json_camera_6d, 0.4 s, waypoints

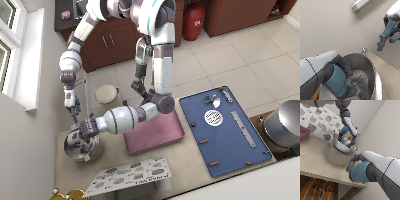R -508 85 1180, 8 71 70, -7 71 -70, 0, tips 45 96 117, 40 136 150, 8 50 80. L -419 263 1042, 2 53 85, 98 -18 8, 35, tips 21 -27 153, 30 -83 154, 5 -83 154. Base. Camera 1113, -9 -50 -86
{"right": {"position": [-0.508, 0.085, 1.180], "rotation": [0.994, -0.009, -0.106, -0.069, 0.707, -0.704], "gripper": 0.000, "thumb": [0.045, 0.096, 0.117], "index": [0.040, 0.136, 0.150], "middle": [0.008, 0.050, 0.080]}, "left": {"position": [-0.419, 0.263, 1.042], "rotation": [-0.197, -0.829, 0.523, 0.980, -0.180, 0.084], "gripper": 0.035, "thumb": [0.021, -0.027, 0.153], "index": [0.030, -0.083, 0.154], "middle": [0.005, -0.083, 0.154]}, "base": [0.000, 0.000, 0.000]}

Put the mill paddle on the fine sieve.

{"right": {"position": [-0.508, 0.084, 1.181], "rotation": [0.994, -0.009, -0.106, -0.069, 0.707, -0.704], "gripper": 0.000, "thumb": [0.045, 0.096, 0.117], "index": [0.040, 0.136, 0.149], "middle": [0.008, 0.050, 0.080]}, "left": {"position": [-0.409, 0.236, 0.986], "rotation": [-0.206, -0.828, 0.522, 0.978, -0.189, 0.087], "gripper": 0.029, "thumb": [0.022, -0.033, 0.153], "index": [0.030, -0.083, 0.155], "middle": [0.006, -0.083, 0.155]}, "base": [0.000, 0.000, 0.000]}
